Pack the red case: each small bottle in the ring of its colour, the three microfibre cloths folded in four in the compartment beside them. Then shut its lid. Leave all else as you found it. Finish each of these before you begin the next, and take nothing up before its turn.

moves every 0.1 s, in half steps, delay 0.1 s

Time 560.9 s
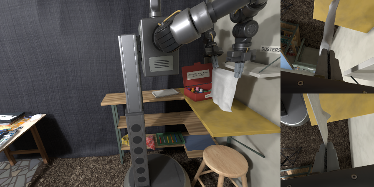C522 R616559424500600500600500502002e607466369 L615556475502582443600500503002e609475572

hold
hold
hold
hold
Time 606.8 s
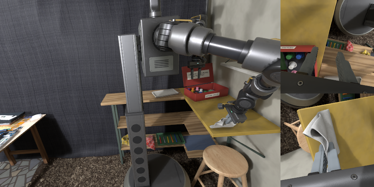C522 R612624427498588547499453588005e597526346 L595582508500600500400500501038e616485557

R496474516475524505500e546470550
R496472516475524505500
R496472516475524507500
R494474515475524507500
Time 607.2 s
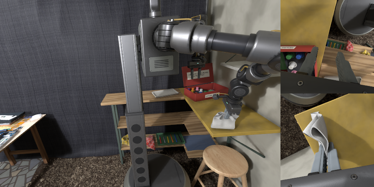C522 R611618430502595532516468594005e606520355 L595581508500600500400500501038e616485557

R494474515475526507500
R494472513475526505500
R496472514475526505500
R495470511477526505500
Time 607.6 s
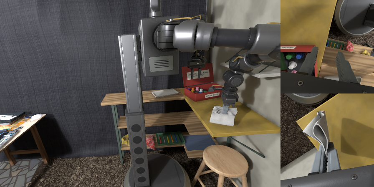C522 R610613433502599515534485593005e615514369 L595581508500600500400500501038e616485557

R495470511481528506500
R495470511485530504500
R497472512492532503500
R497470512498534502500
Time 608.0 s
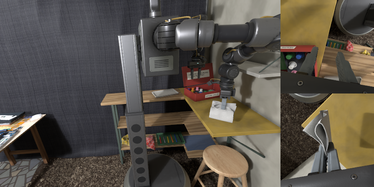C522 R609607435501600501552498586005e620508382 L595582508500600500400500501038e616485557

R497470510500534500500
R497470510500534500500e503470512
R497470510500534500500
R499468512500536502500
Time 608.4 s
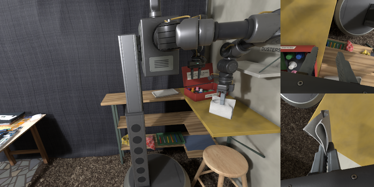C522 R609601437500600500570500571005e621503385 L595581508500600500400500501038e616485557

R499468512500536502500
R499468510500534500500
R497470508500534500500
R497470508500534500500
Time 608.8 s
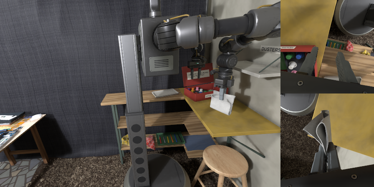C522 R609594439500600500586500551005e621498387 L595582508500600500400500501038e616485557

R499468510500536500500
R499468510500534500500
R497476508500528502500
R499482506500520500500
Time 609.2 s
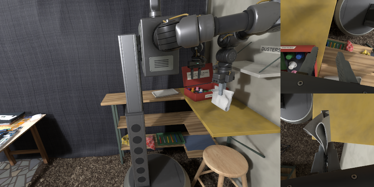C522 R608588441500600500596500529005e621493388 L595581508500600500400500501038e616485557

R500490504500512500500
hold
hold
hold
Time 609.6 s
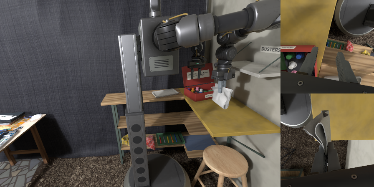C522 R608585442500600500598500520005e621491388 L595581508500600500400500501038e616485557

hold
hold
hold
hold
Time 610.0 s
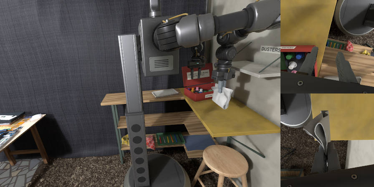C522 R608585442500600500598500520005e621491388 L595581508500600500400500501038e616485557

hold
hold
B500500503
B499500511
B499500522
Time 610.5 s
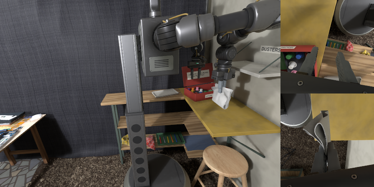C522 R608585442500600500598500520005e621491389 L595581508500600500400500501038e616485558

B498500533
B497500542
R500500504 L498500504 B496500551
B496500559
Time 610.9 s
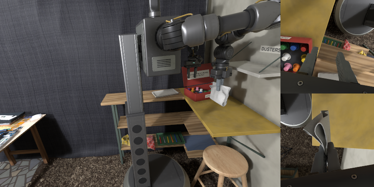C522 R610585452500600500595500530005e627491398 L590582517500600500400500490038e607485566

L498500502 B496500567
B496500572
R500500502500498500500 L500500502500498500500 B495500577
B494500580
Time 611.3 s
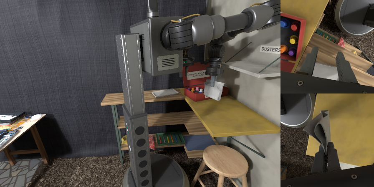C522 R610586473500600500588500548005e637491422 L578582532500600500404500471038e586485583

B494500583
B495500585
R485500494 B496499586
B495499583
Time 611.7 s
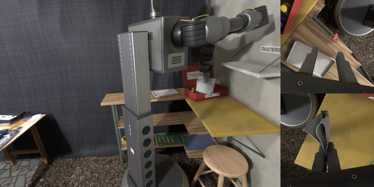C522 R608587498498600500573501568005e642491453 L563582548499600499414499448038e557484596

B494500578
B494500573
B495500566
B495500561
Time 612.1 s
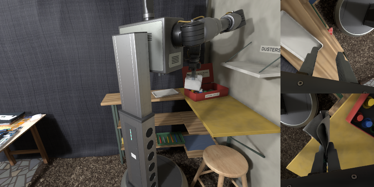C522 R592585515501600500556499583005e641490485 L536581553501600500428501431038e526484603

R528512519 L528510519498500504500 B497500552
B498500544
B499500534
R491494491 L493494493 B499500524
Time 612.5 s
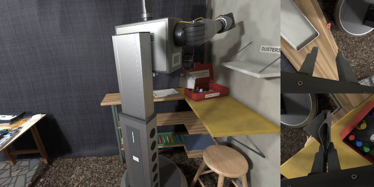C522 R587586530499600499544501590005e637491504 L527582560499600499439499421038e501485605

B499500513
R499496490 L499496490
hold
hold
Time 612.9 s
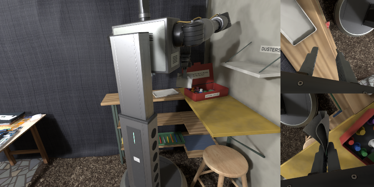C522 R583585530500600501540499591005e635491510 L522581558500600500441500419038e494485604

hold
hold
hold
hold
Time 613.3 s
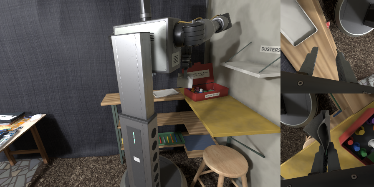C522 R584585530500600500541500591005e635491509 L523582559500600500441500419038e495485604

hold
hold
hold
hold
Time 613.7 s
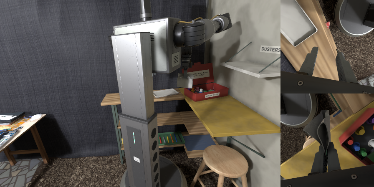C522 R584585530500600500541500591005e635491509 L523582559500600500441500419038e495485604

hold
hold
hold
R509500507500506500500
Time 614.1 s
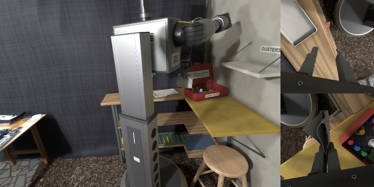C522 R584585530500600500541500591005e635491509 L523581558500600500441500419038e495485604

R519500512500514500500
R530500520500524498500
R537500525502532498500
R543500529502536498500
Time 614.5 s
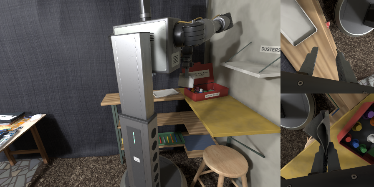C522 R588585533501600500551500586005e636492508 L523582558500600500441500419038e495485604

R545500530502536498500
R543500529500536498500
R543500529500536498500e501484494
R543498531502538498500e496476498
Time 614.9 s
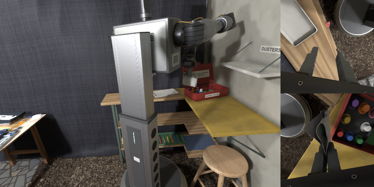C522 R597585539501600501571499570005e639492505 L523582558500600500441500419038e495485604

R543498531502536498500e498482498
R543498529502536498500
R543500529502536498500
R543500529502536498500
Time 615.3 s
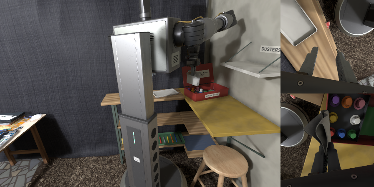C522 R606585546503600501587497550005e639489504 L523582558500600500441500419038e495485604

R543500529500536498500
R543500525500536498500
R543502525500536496500
R547502524502532496500
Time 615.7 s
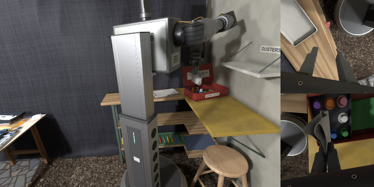C522 R615585551504600500597496526005e640490504 L523582558500600500441500419038e495485604

R551504524502524496500
R559504525502512496500
R564506524501500494500e495500505
R566508522501496494500e495498505
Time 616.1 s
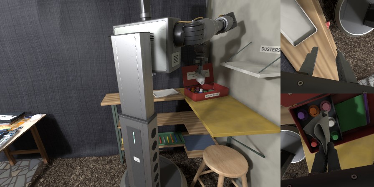C522 R626586556507600501599493513005e640492504 L523582558500600500441500419038e495485604

R568508520501496492500
R568508520503496492500
R570510519503494492500
R573512517503494494500
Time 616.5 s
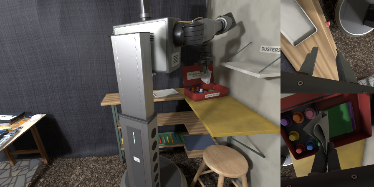C522 R640588561511599502598489516005e639493505 L523582558500600500441500419038e495485604

R571510517501496494500
R570510519501496494500
R566508520501496492500
R555508515501496494500
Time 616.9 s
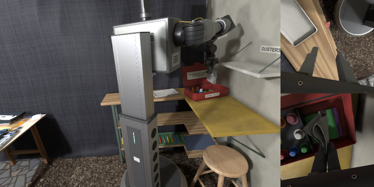C522 R654590564514599503597485519005e638496507 L523582558500600500441500419038e495485604

R541506511501496494500
R522502505
R508500503502500498500
hold
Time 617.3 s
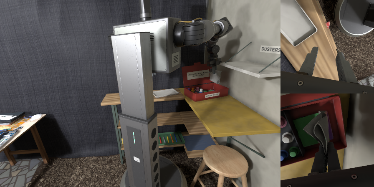C522 R661592566517598503596483522005e636498509 L523582558500600500441500419038e495485604

hold
hold
hold
R506506501500500498500
R512514501500500496500
